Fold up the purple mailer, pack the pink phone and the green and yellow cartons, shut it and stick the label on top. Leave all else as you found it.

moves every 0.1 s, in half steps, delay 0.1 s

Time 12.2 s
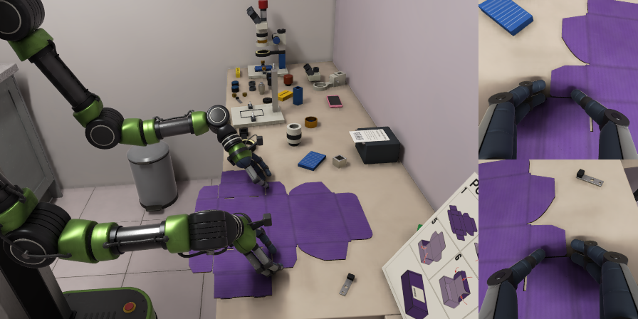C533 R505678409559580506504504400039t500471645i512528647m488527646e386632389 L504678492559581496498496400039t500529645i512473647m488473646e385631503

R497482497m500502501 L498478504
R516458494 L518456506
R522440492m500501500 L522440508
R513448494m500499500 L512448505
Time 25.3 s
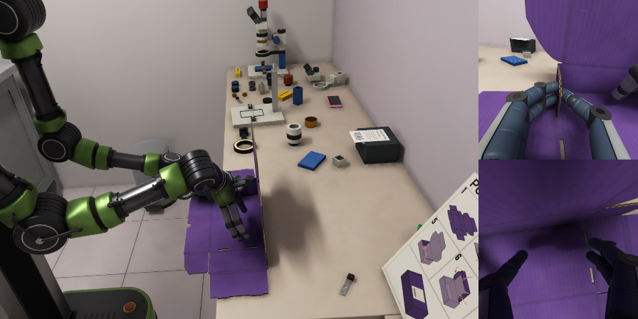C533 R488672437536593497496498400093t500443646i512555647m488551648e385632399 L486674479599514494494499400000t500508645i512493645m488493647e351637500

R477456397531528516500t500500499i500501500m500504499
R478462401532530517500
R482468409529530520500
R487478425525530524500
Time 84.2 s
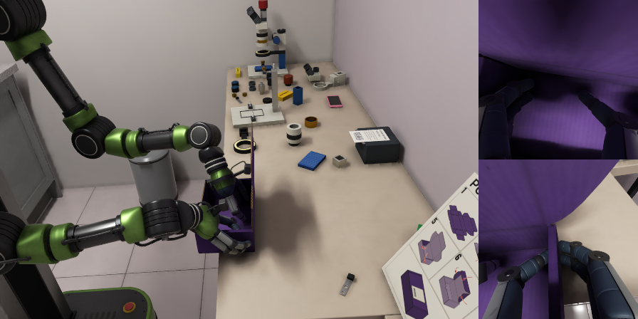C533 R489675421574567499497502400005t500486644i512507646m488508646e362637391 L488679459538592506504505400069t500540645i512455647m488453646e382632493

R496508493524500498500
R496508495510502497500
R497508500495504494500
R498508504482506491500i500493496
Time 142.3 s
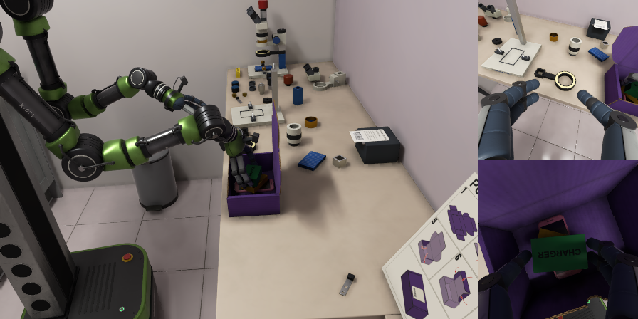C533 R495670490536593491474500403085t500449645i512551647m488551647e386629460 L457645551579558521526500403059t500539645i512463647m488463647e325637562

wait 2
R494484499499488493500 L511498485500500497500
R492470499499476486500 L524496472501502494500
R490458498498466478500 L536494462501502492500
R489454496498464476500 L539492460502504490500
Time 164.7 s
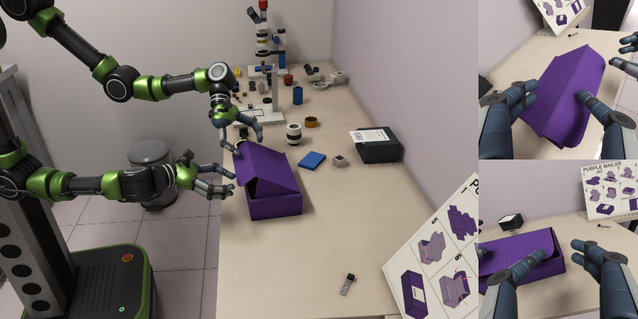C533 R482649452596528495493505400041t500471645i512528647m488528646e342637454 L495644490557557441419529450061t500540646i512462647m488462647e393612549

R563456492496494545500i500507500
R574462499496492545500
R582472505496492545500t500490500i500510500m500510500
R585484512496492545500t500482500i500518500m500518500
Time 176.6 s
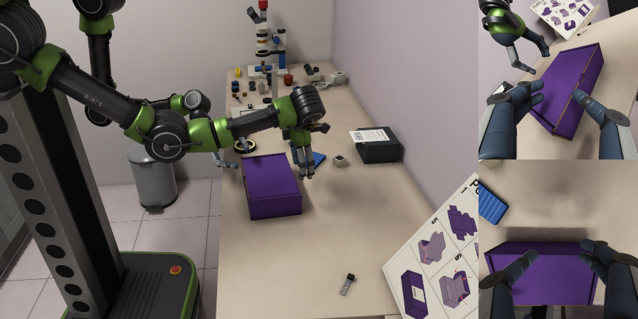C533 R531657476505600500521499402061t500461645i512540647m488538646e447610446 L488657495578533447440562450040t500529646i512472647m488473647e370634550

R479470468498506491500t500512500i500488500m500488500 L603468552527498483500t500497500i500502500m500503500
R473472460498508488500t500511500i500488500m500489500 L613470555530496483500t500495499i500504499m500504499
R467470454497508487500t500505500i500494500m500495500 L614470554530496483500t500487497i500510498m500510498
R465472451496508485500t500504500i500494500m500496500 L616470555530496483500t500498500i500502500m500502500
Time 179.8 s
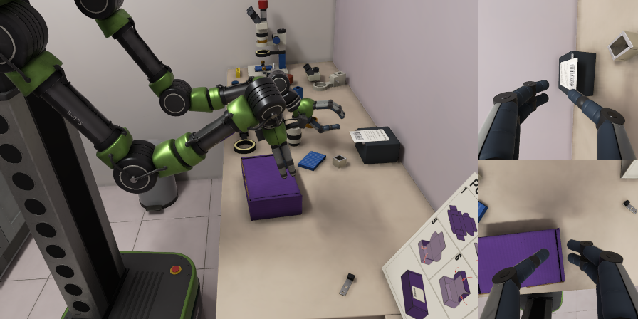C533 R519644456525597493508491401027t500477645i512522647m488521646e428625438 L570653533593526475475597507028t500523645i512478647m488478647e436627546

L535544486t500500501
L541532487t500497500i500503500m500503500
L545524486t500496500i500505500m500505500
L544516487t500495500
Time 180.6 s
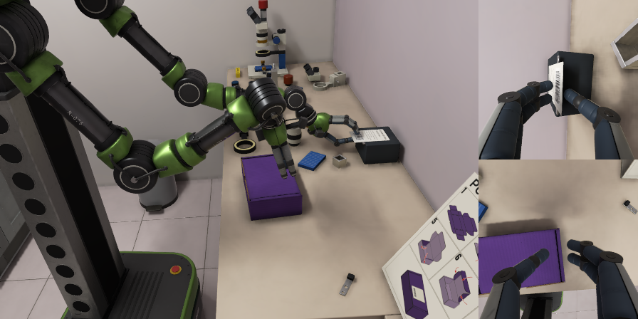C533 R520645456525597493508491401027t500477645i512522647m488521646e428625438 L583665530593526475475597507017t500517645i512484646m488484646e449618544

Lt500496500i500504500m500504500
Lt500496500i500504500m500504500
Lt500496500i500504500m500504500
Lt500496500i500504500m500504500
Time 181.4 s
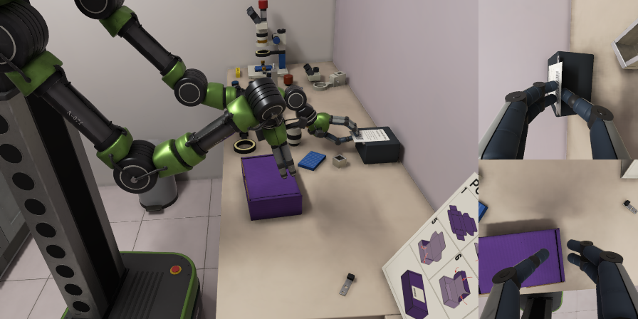C533 R519645456525597493508491401027t500477645i512522647m488521646e428625438 L583664530593526475475597507001t500509645i512491646m488492646e449618544

Lt500498499i500502499m500501499
Lt500497498i500502498m500502498
Lt500495498i500505498m500505498
hold
Lm500504499
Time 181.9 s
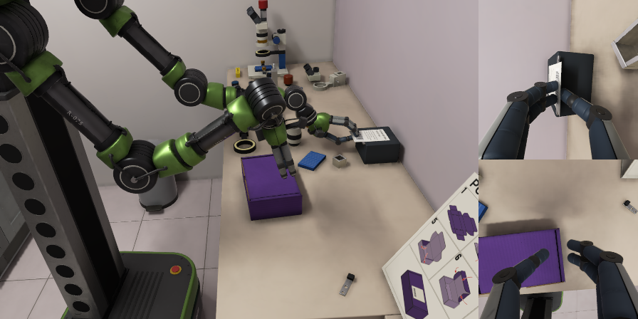C533 R519645456525597493508491401027t500477645i512522647m488521646e428625438 L583665530593526475475597507000t500508645i512492647m488493646e449618544

Lt500495498
hold
hold
L496478501
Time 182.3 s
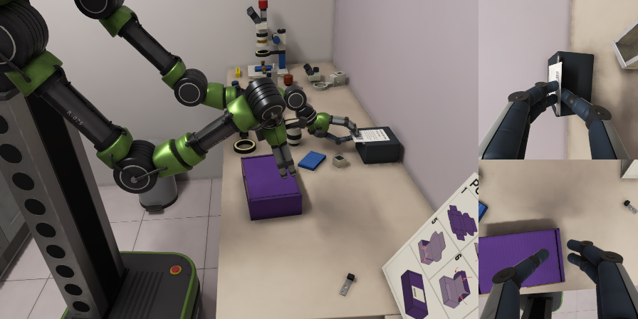C533 R519645456525597493508491401027t500477645i512522647m488521646e428625438 L583664530593526475475597507000t500508645i512493647m488493647e449618544

L491452502
L487422503
L480404501
L475408495t500498500i500502499
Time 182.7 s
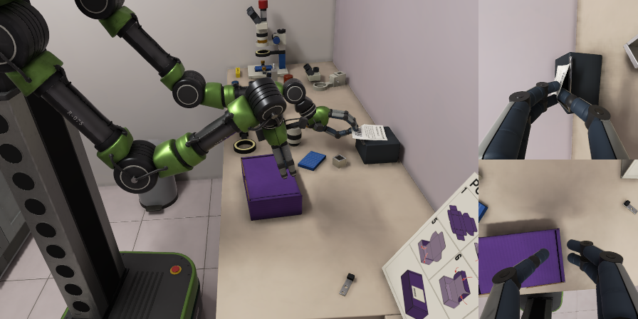C533 R520645456525597493508491401027t500477645i512522647m488521646e428625438 L581657530593526475475597507000t500506645i512495647m488495646e448619544

L464426485i500502499
L445452468t500497499
L425468453500498500500t500498499
L405484438500496500500m500501500
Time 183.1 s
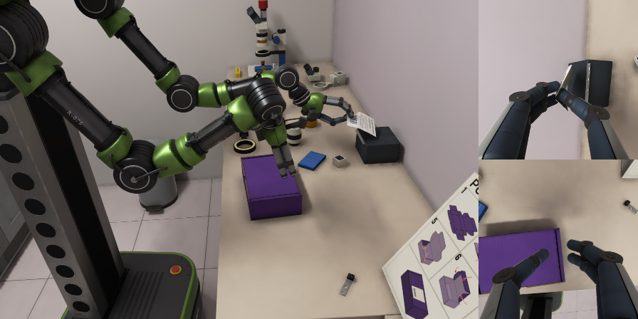C533 R520645456525597493508491401027t500477645i512522647m488521646e428625438 L575645527593526475475597507000t500506645i512494647m488495646e443623544

R496498498 L393490430m500502500
L386496425499496498500m500502499
L385496424499496498500
L384498422499496498500t500497499
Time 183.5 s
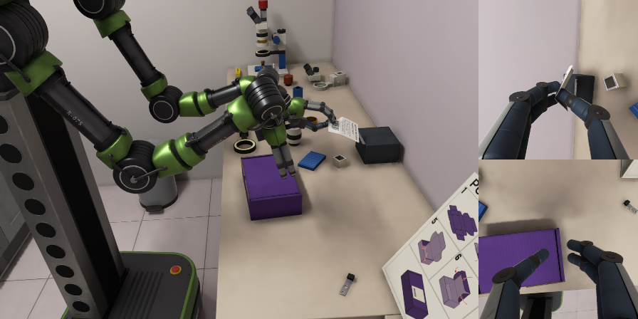C533 R519645456525597493508491401027t500477645i512522647m488521646e428625438 L557643515594526478475597506000t500506645i512495646m488495646e428630540

L384496422500496500500
L385498424500496500500
L385496424500496500500
L385498424499496498500
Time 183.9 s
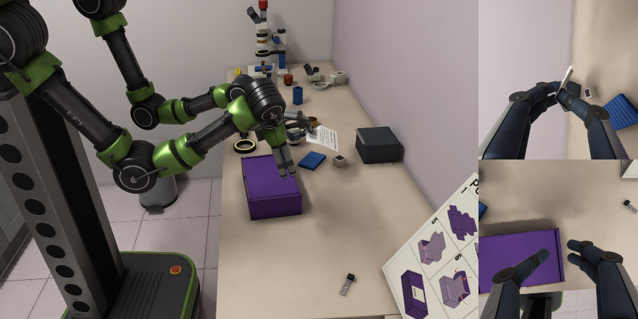C533 R519645456525597493508491401027t500477645i512522647m488521646e428625438 L538643502594526480474596505000t500506645i512495646m488495646e413635539

L384496422499496498500t500498499
L385498424500496500500i500503499
L385496424500496500500
L385498424500496500500
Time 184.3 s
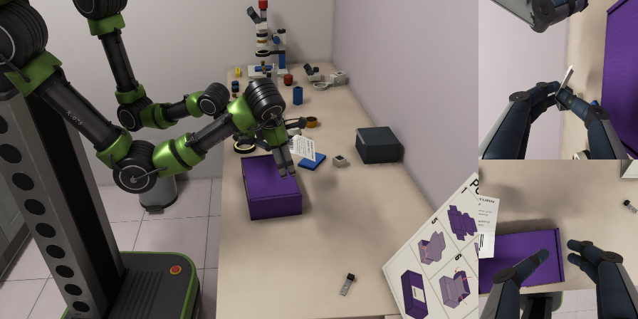C533 R519645456525597493508491401027t500477645i512522647m488521646e428625438 L519643489595526483474597504000t500506645i512495646m488495646e401637541

L390498427500496500500
L422498450
L458498475
Li500502499
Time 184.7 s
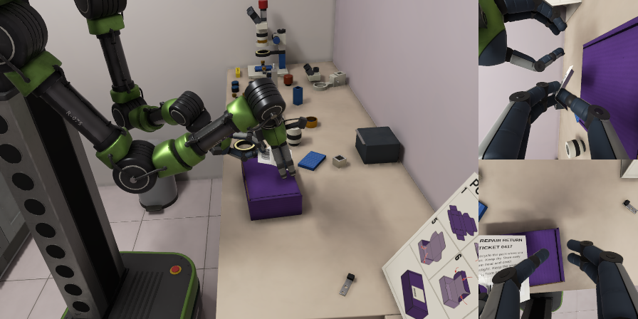C533 R519645456525597493508491401027t500477645i512522647m488521646e428625438 L502642478595526485474597504000t500506645i512495646m488495646e395637543

Lt500498499m500501500
hold
hold
R502504527 L502514499487500497500
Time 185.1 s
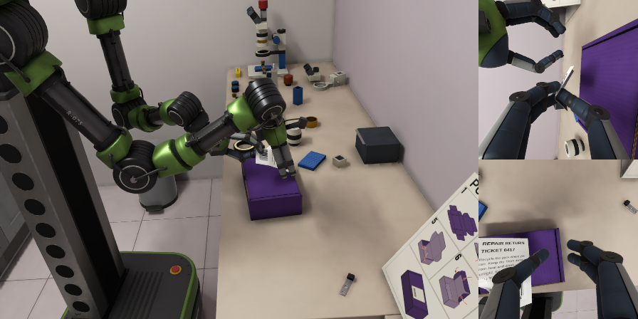C533 R519645456525597493508491401027t500477645i512522647m488521646e428625438 L502643478595526485474597504000t500506645i512495646m488494646e395637543

R505512553 L506528498475500498500
R508516576 L506540498471500503500
R511518579 L503538500478502511500
R509516570 L496538501489504522500
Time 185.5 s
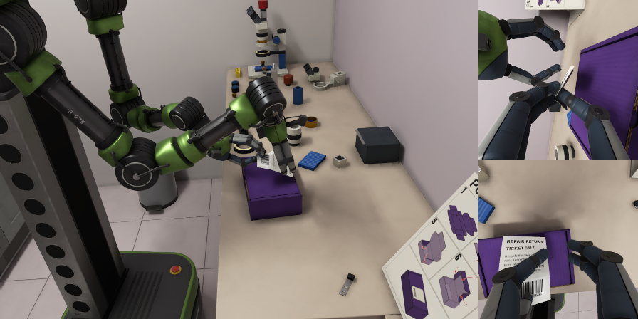C533 R520647464525597493508491401028t500477645i512522647m488521646e429624441 L503647477595524482474596492000t500506645i512495646m488494646e393637545

R506518557 L490534498497506531500
R500520541 L487534497502506537500
R499524530502498499500 L486530499505506537500
R495536522 L489522499504504527500
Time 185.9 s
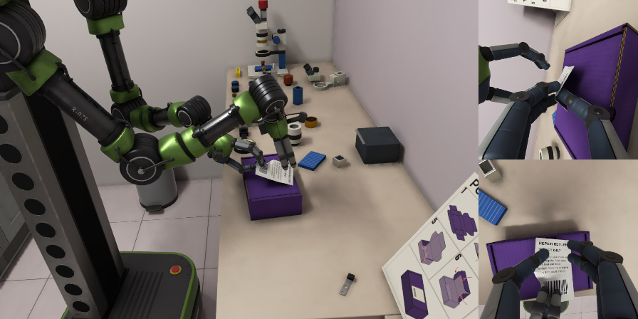C533 R522650474525597493508491401028t500477645i512522647m488521646e429624445 L501654477589540479457590491000t500506645i512495646m488494646e394637544

R491548518
R492552512
R495548507
R497538503
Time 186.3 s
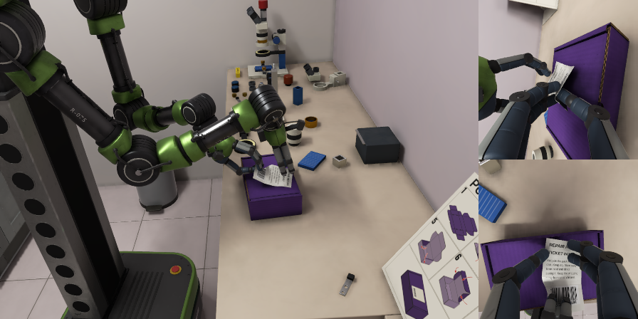C533 R521658477525597494509491401028t500477645i512522647m488521646e427625445 L500656477585548478449586493000t500506645i512495646m488494646e397637542

R497530500
R497518500
hold
hold
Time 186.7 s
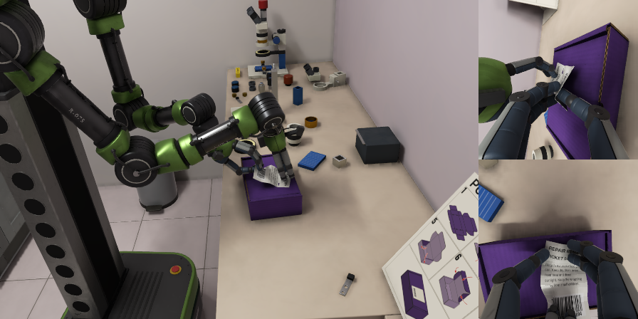C533 R521661477525597494509492401027t500478645i512522647m488522646e426625445 L500656477585548478449586493000t500506645i512495646m488494646e397637542

Rt500498501 Lt500499499i500501499
Lt500499500i500501500m500501500
Lt500501500i500499500m500499500
Lt500502500i500498500m500497500
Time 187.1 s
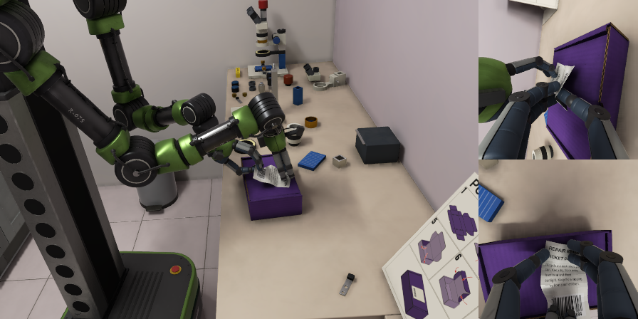C533 R521661477525597494509492401027t500478645i512522647m488522646e426625445 L500656477585548478449586493000t500506645i512495646m488494647e397637542

Rt500497501m500500501 Lt500504500i500496500m500496500
Lt500505500i500495500m500495500
Rt500497502 Lt500514500i500488500m500488500
Rt500497502m500501501 Lt500522500i500483500m500484500
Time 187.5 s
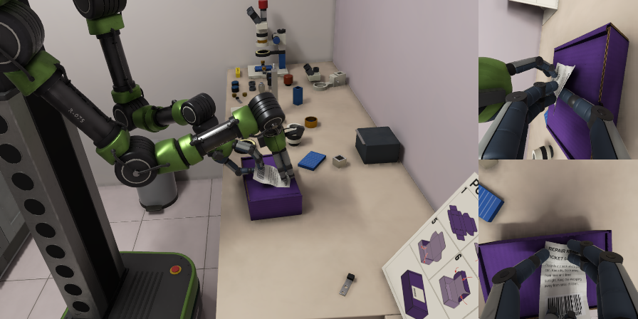C533 R521661477525597494509492401027t500478645i512522647m488521646e426625445 L500656477585548478449586493004t500511645i512490646m488490646e397637542

Lt500522499m500486500
Rt500496502 Lt500517499
hold
Lt500504500
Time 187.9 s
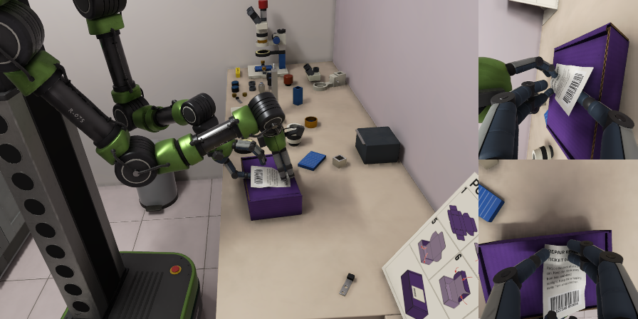C533 R521661477525597495509492401027t500478645i512522647m488522647e426625445 L500656477585548478449586493042t500534644i512475646m488475647e397637542

Rt500495501 Lt500500501
Lt500497501
Lt500495501
Lt500494501
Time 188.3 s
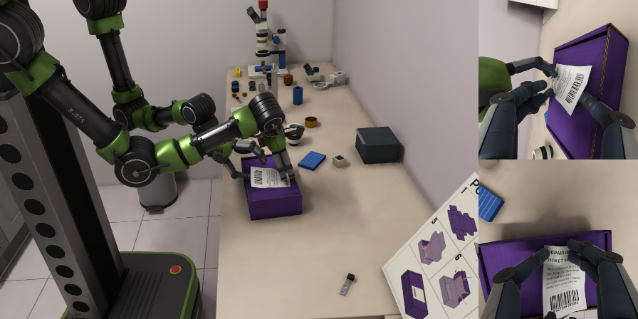C533 R521661477525597495509492401027t500478645i512522647m488522647e426625445 L500656477585548478449586493044t500535645i512475646m488474647e397637542

Lt500494500
Rt500495502 Lt500495500
Lt500496500
Lt500497500
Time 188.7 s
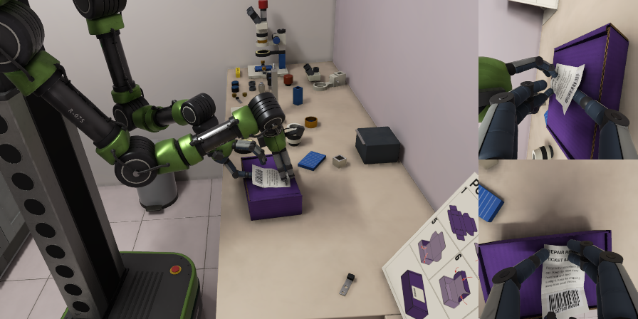C533 R521661477525597495509492401028t500478645i512522647m488522647e426625445 L500656477585548478449586493037t500528645i512475646m488474647e397637542

hold
Rt500494502
Lt500499500
L491498502
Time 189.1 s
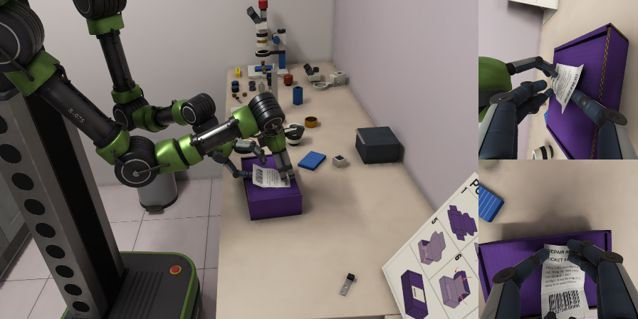C533 R521661477525597495509492401028t500478645i512522647m488522647e426625445 L500656477585548478449586493035t500526645i512475646m488474647e397637542

L484498503
Rm500499500 L477498503
L474498503t500501500
L467498504
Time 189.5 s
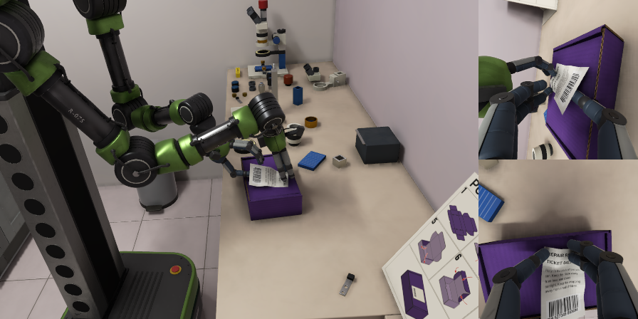C533 R521661477525597495509492401028t500478645i512522647m488522647e426625445 L498656477585548478449586493034t500526646i512475646m488474647e396637543

L463498505
L470498504t500501500
Rt500493502m500501500 L483498504
hold
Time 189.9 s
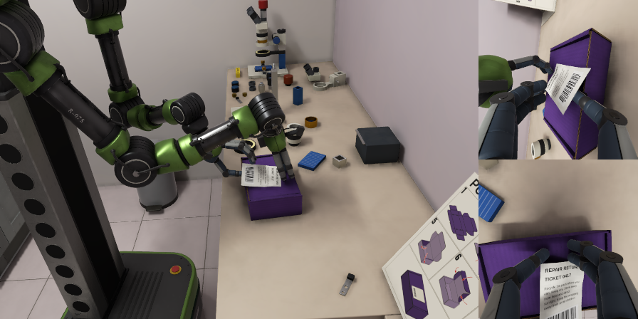C533 R521661477525597495509492401027t500478645i512522647m488521647e426625445 L492655478585548479449586493036t500527646i512475646m488474647e392637546

hold
hold
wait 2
L500500500
hold
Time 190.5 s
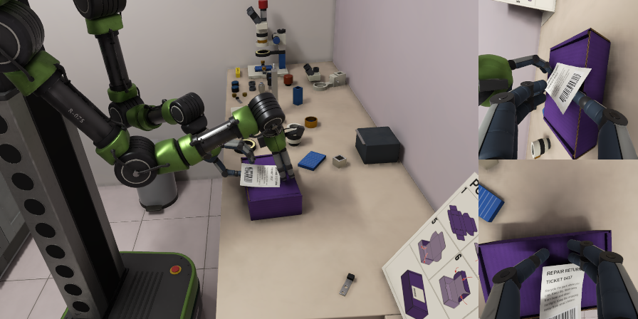C533 R521661477525597495509492401028t500478645i512522647m488522647e426625445 L492655478585548478449586493036t500527646i512475646m488474647e392637546

hold
R500494500
R503476500498500501500t500492502 L500500500497500500500
R507452499507500505500 L501494504486496499500
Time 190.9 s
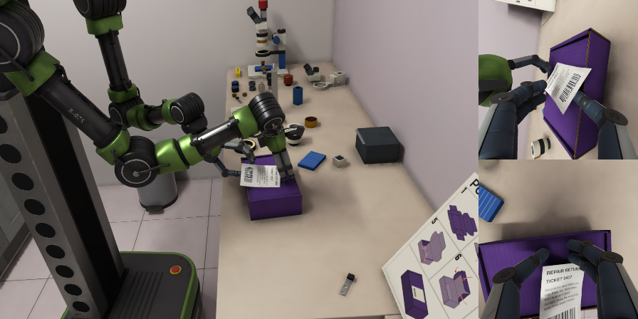C533 R521661477525597495509492401030t500475646i512522647m488522647e426625445 L492656478585548478449586493036t500527646i512475646m488474647e392637546

R510436500515500509500t500500499 L501488507475492498500
R506446498t500505499 L499484508469490497500
Rt500506499 L499486506470490499500
Rt500504499 L504490505476492499500
